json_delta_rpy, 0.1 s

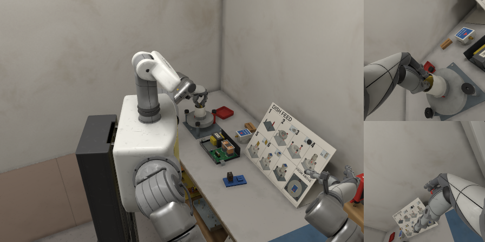R 578 -105 436, -7 97 -24, 99 4 -12, 104, tips 9 -10 133, 25 112 135, 7 113 135, -11 113 131. L 256 780 154, 1 24 -97, -92 -37 -10, 1, tips 17 -40 134, 26 -57 136, 7 -58 135, -11 -47 60. Base. Camera 145 -897 1165, 0 83 -55, 100 -3 -4

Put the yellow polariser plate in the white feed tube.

{"left": {"grip": 0.02, "middle": {"middle_x": 0.1, "middle_y": -1.3, "middle_z": 0.3}}}
